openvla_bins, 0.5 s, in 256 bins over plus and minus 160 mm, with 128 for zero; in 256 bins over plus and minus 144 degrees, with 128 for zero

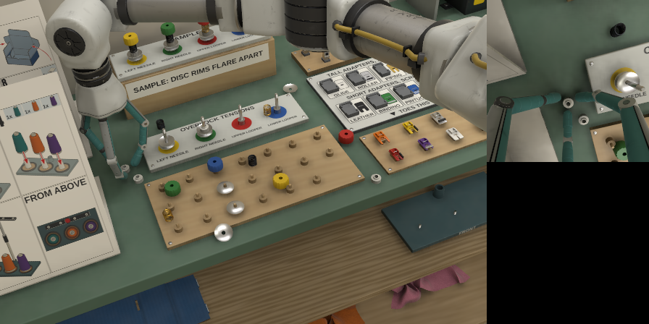R -220 8 1061, 9 71 70, 91 23 -35, 26, tips 0 -19 199, 17 10 199, -17 9 199. Base. Camera 732, -9 -71 -70

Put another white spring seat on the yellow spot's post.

128 128 128 128 128 128 23 128 133 128 124 126 128 132 125 127 128 128 128
